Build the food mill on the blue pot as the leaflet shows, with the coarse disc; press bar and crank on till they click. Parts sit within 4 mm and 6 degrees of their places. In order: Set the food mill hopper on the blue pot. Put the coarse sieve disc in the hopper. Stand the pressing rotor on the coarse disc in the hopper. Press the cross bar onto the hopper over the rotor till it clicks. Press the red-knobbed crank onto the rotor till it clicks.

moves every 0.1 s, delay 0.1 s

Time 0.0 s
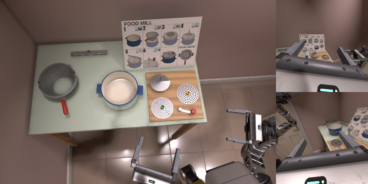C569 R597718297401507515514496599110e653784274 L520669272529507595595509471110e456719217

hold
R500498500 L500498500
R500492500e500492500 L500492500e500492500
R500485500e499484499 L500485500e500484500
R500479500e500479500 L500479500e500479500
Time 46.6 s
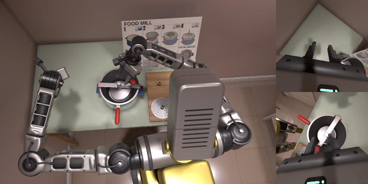C569 R484732353465588468431499573042e569708352 L410720354476584549589499546040e412695259

R519480464e512500504
R514486473e506500502
R508491483e503499501
R503497492
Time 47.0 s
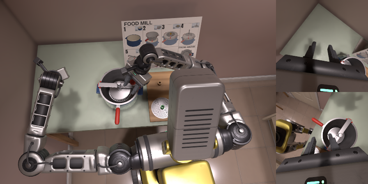C569 R493720336465588468431499573042e575709354 L410720354476584549589499546040e412695259

hold
hold
R500500500
hold
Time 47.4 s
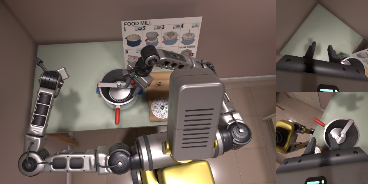C569 R494720334465588468431499572042e575709354 L410720354476584549589499546040e412695259

hold
hold
hold
hold
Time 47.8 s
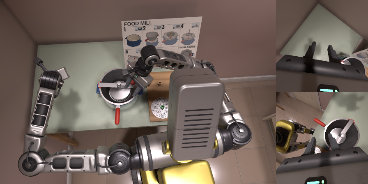C569 R494719334465588468431499572042e575709354 L410720354476584549589499546040e412695259

hold
hold
hold
hold
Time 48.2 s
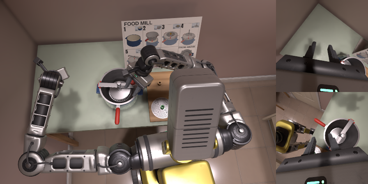C569 R494719334465588468431499572042e575709354 L410720354476584549589499546040e412695259

done
